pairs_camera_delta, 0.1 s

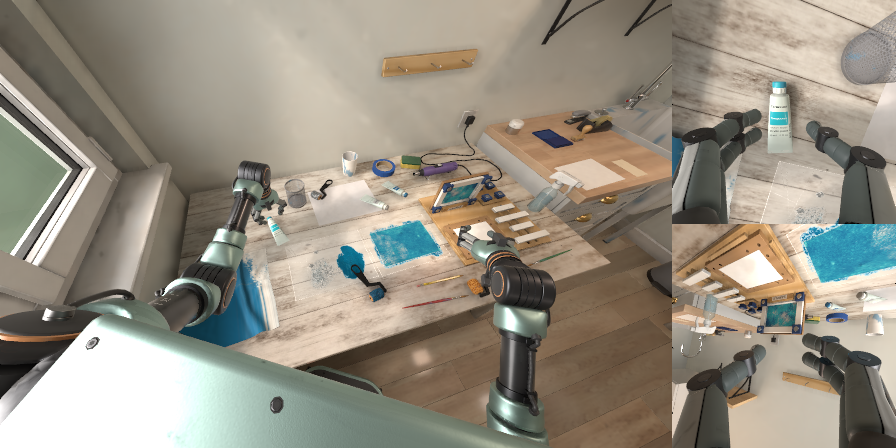R 387 26 604, 27 -36 89, -96 -8 25, 40, tips 0 -29 145, 12 28 146, -12 28 146. L -240 -31 835, -6 46 89, 87 -42 27, 49, tips 0 34 145, 12 -32 146, -12 -32 146. Base. Head 14 52. Camera 726, 0 -61 -79

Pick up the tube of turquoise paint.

R: position x=+0 y=+0 z=+0 grip=+1 thumb thumb_x=+0 thumb_y=+0 thumb_z=+0 index index_x=+0 index_y=+0 index_z=+0 middle middle_x=+0 middle_y=+0 middle_z=+0 | L: position x=-7 y=+5 z=+11 rotation rx=-3.7 ry=-2.6 rz=-2.5 grip=+1 thumb thumb_x=+0 thumb_y=+0 thumb_z=+0 index index_x=+0 index_y=+0 index_z=+0 middle middle_x=+0 middle_y=+0 middle_z=+0 | base forward=+0 left=+0 turn_left=+0.0
